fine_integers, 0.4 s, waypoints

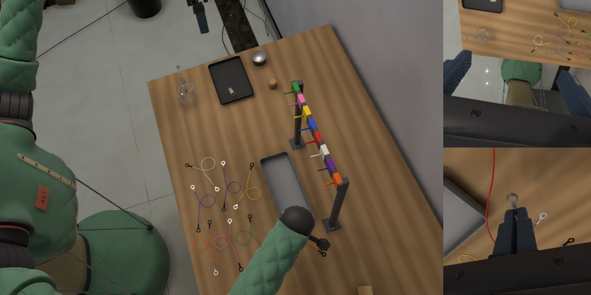R 805 -263 872, -8 4 -100, -40 -92 0, 3. L 705 222 1356, 0 0 -100, 0 -100 0, 110. Camera 722 -570 2136, -4 46 -89, 97 -18 -14
80495,-26292,87205,-30538,6355,1264,343,70508,22181,135558,31415,7,-25,11000

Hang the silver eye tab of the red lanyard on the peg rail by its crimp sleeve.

80138,-26466,88734,-30380,7030,1275,0,70610,22144,135508,31414,6,-17,11000
